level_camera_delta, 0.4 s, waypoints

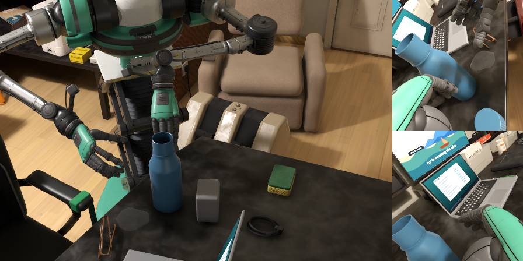R -222 797 1000, 90 43 4, 6 -2 -100, 96, tips 15 -12 123, 21 106 124, 4 106 125, -13 107 122, -28 104 102. L -129 842 1130, 0 100 1, -4 -1 100, 96, tips 15 8 124, 21 -102 125, 4 -103 125, -12 -103 122, -28 -99 104. Camera 979, -2 59 81, 100 3 0

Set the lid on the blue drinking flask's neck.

R503520497503503490500t500500500i500500500 L487544499500502501501t501501500i500499500r500500500
